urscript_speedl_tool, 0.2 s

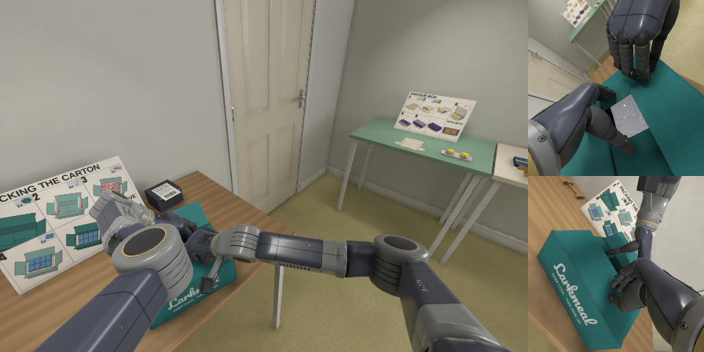R -182 554 408, -18 95 26, -88 -27 40, 10, tips 15 35 124, 21 60 125, 4 59 125, -13 62 122, -27 62 109. L -271 570 470, 0 100 0, -82 0 -58, 96, tips 15 15 121, 21 -104 125, 4 -107 125, -13 -107 122, -28 -103 103. Base. Head -11 33. Camera 684, 0 55 84, 100 0 0

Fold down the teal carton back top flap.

speedl(in_tool([0.001, -0.002, 0.011, 0.00, 0.00, 0.00]), a=5) # right
rq_move(227) # right
set_thumb([0.000, 0.000, 0.000]) # right
set_index([0.000, 0.000, 0.000]) # right
set_middle([0.000, 0.000, 0.000]) # right
set_ring([0.004, -0.010, -0.005]) # right
set_little([0.000, 0.000, 0.000]) # right
speedl(in_tool([0.002, -0.001, 0.000, 0.00, 0.00, 0.00]), a=5) # left
rq_move(0) # left
set_thumb([0.002, -0.005, 0.003]) # left
set_index([0.000, 0.000, 0.000]) # left
set_middle([0.000, 0.000, 0.000]) # left
set_ring([0.000, 0.000, 0.000]) # left
set_little([0.000, 0.000, 0.000]) # left
set_base([0.000, 0.000, 0.00])
set_head([0.00, 0.00])
